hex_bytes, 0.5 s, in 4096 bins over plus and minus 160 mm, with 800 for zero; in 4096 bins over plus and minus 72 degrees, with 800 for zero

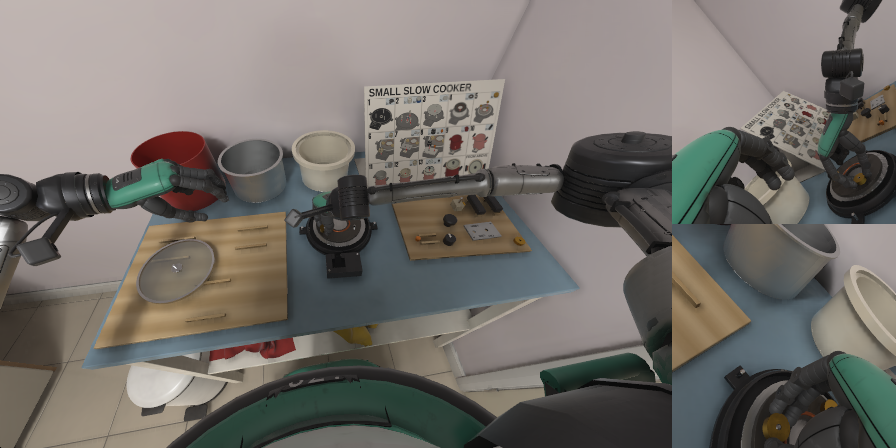R -24 463 353, 0 100 -1, -40 1 92, 17, tips 14 32 124, 24 65 125, 6 64 125, -10 43 56, -22 42 51. L -236 315 290, 51 81 28, -72 58 -38, 46, tips 15 -16 125, 24 -77 125, 6 -77 125, -10 -40 66, -21 -39 60. Base. Head -9 48. Camera 512, 1 79 62, 100 -1 0

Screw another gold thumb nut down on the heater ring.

8118047FD7FE808E8AF9F800800800800800800800800800800800800800800800800800800800800800851800800800800800800800800800800800800800800800800800800800800
